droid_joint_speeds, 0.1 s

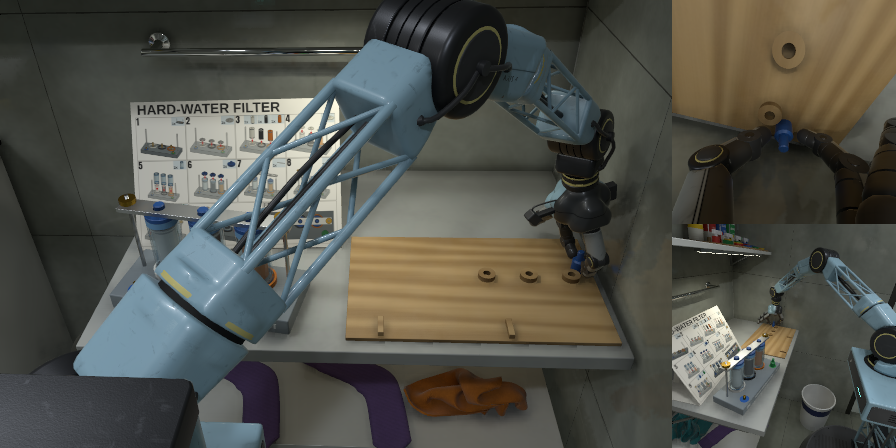R joints 43 56 1 70 -10 44 -51, 686 -625 37, 5 -20 -98, 97 25 0, 34, tips 0 -29 176, 30 125 157, 0 28 178, -30 125 157. Torso joints 466. Base. Camera -258 -244 780, 81 7 -58, 6 -100 -3

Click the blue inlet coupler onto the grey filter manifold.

[0.00, 0.00, 0.00, 0.00, 0.00, 0.00, 0.00, 0.79, 0.000, 0.020, 0.000, 0.000, 0.000, 0.000, 0.000, -0.020, 0.007, 0.000, 0.000, 0.000, 0.000, 0.000, 0.000, 0.00]
